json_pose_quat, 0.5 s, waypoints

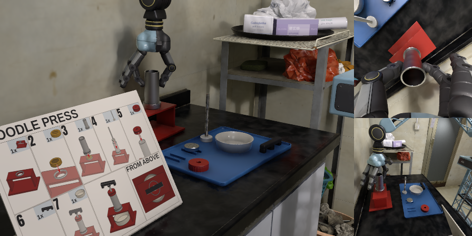R 878 17 191, 4 2 -100, 64 77 4, 44, tips 0 -35 175, 30 99 175, 0 32 178, -30 99 175. Camera -167 1133 537, 61 -73 -30, -77 -64 1
{"arm": {"position": [0.878, 0.017, 0.191], "rotation": [0.017, 0.339, 0.940, 0.016], "gripper": 0.044, "thumb": [0.000, -0.035, 0.175], "index": [0.030, 0.099, 0.175], "middle": [0.000, 0.032, 0.178], "ring": [-0.030, 0.099, 0.175]}}

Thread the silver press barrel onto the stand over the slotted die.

{"arm": {"position": [0.881, 0.017, 0.190], "rotation": [0.019, 0.733, 0.680, 0.011], "gripper": 0.029, "thumb": [0.000, -0.013, 0.169], "middle": [0.000, 0.000, 0.166]}}
